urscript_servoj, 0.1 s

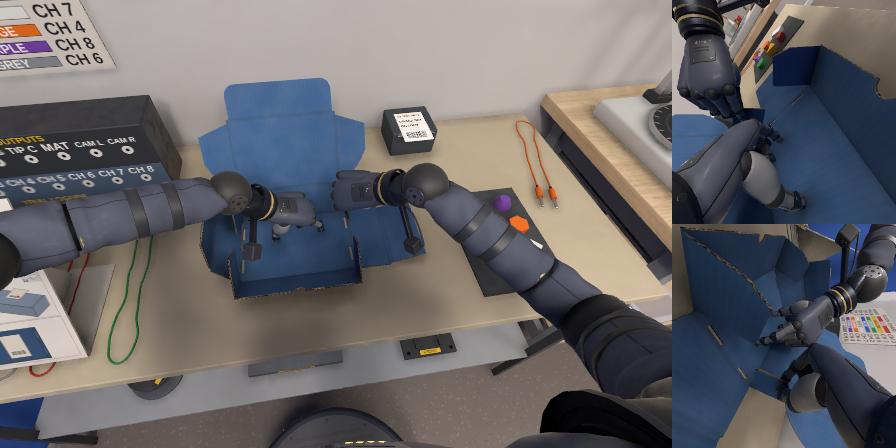R joints 27 33 -38 103 50 -50 -66, 576 -106 75, 68 -1 -73, 2 100 0, 0, tips 14 42 123, 16 53 125, 6 45 63, -10 43 56, -22 42 51. L joints 71 27 -99 86 81 -33 -31, 540 7 16, 21 2 -98, -9 100 0, 57, tips 15 2 124, 15 -96 125, 6 -44 74, -10 -40 66, -22 -40 59. Torso joints 754. Camera 119 -11 617, 58 -9 -81, -15 -99 0
servoj([0.4707, 0.5739, -0.6574, 1.8029, 0.8772, -0.8693, -1.1475]) # right
rq_move(255) # right
set_thumb([0.014, 0.042, 0.123]) # right
set_index([0.016, 0.053, 0.125]) # right
set_middle([0.006, 0.045, 0.063]) # right
set_ring([-0.010, 0.043, 0.056]) # right
set_little([-0.022, 0.042, 0.051]) # right
servoj([1.2360, 0.4761, -1.7286, 1.4989, 1.4080, -0.5793, -0.5348]) # left
rq_move(103) # left
set_thumb([0.015, 0.002, 0.124]) # left
set_index([0.015, -0.096, 0.125]) # left
set_middle([0.006, -0.044, 0.074]) # left
set_ring([-0.010, -0.040, 0.066]) # left
set_little([-0.022, -0.040, 0.059]) # left
set_torso([0.754])

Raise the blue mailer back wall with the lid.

servoj([0.3871, 0.5913, -0.6560, 1.8549, 0.7937, -0.7835, -1.1503]) # right
set_thumb([0.021, 0.065, 0.113]) # right
set_index([0.021, 0.030, 0.114]) # right
set_little([-0.022, 0.042, 0.050]) # right
servoj([1.2125, 0.4702, -1.7279, 1.4658, 1.4447, -0.5655, -0.5942]) # left
rq_move(143) # left
set_thumb([0.014, -0.002, 0.125]) # left
set_index([0.016, -0.097, 0.125]) # left
set_little([-0.021, -0.039, 0.059]) # left
set_torso([0.753])
